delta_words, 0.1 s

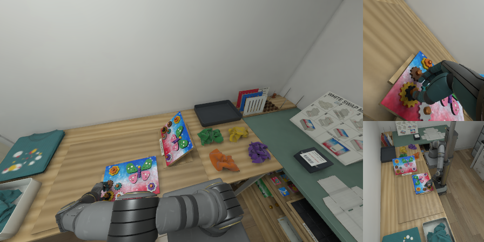R -377 672 153, 0 100 0, -15 0 99, 22, tips 13 22 104, 18 56 105, 3 57 105. Base. Camera 748, 0 72 69, 100 0 0

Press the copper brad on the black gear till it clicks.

R right 1 up 1 away 7 open 1t500500500i500500500m500500500
